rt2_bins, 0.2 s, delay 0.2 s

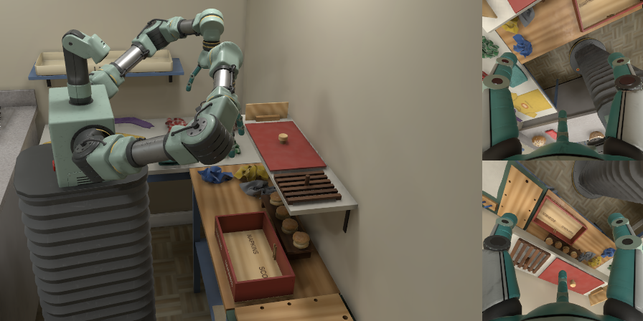R 394 -224 547, 0 0 -100, 0 100 0, 142, tips 0 -82 147, 71 41 147, -71 41 147. L 471 165 547, 0 0 -100, 0 -100 0, 142, tips 0 82 147, 71 -41 147, -71 -41 147. Base. Camera 18 -1380 1156, 31 82 -49, 94 -33 4

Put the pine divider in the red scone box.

0 128 128 128 128 128 128 0 128 128 128 128 128 128 128 128 128 136 132 128 127 125 127 33 128 122 128 122 131 128 134 131 128 128 128 128
